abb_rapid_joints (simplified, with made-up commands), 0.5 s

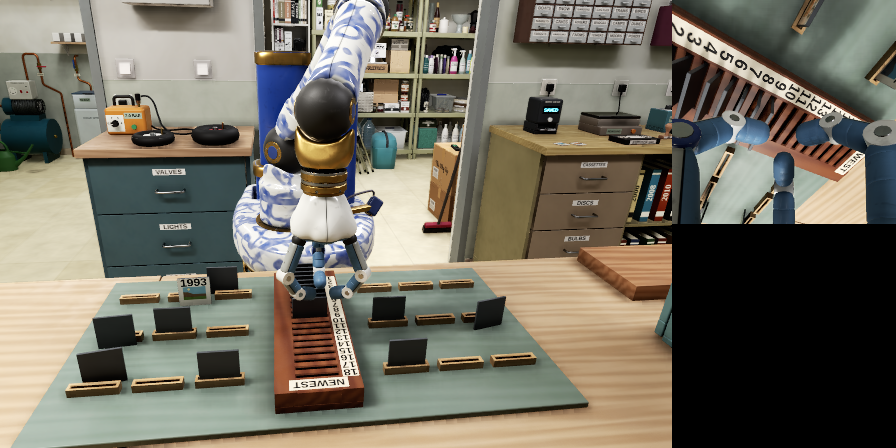R joints -45 33 -57 103 31 58 -22, 520 18 84, 6 -2 -100, 100 -2 6, 24, tips 0 -22 132, 17 10 132, -17 10 132. Torso joints 508. Base. Camera 1072 -52 414, -92 15 -37, 15 99 2
MoveAbsJ [-45.3,32.7,-56.7,102.7,31.4,58.2,-21.9], v10, fine, tool0;
g_MoveTo 24.2;
Set_thumb [0.0,-21.6,132.1];
Set_index [16.6,9.9,132.2];
Set_middle [-16.9,9.6,132.0];
Set_torso [507.8];
Set_base [0.0,0.0,0.0];

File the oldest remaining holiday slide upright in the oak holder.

MoveAbsJ [-42.2,45.5,-50.0,80.2,35.7,66.9,-9.8], v300, fine, tool0;
g_MoveTo 26.4;
Set_thumb [0.0,-22.5,132.0];
Set_index [18.3,10.7,132.4];
Set_middle [-18.4,10.3,132.0];
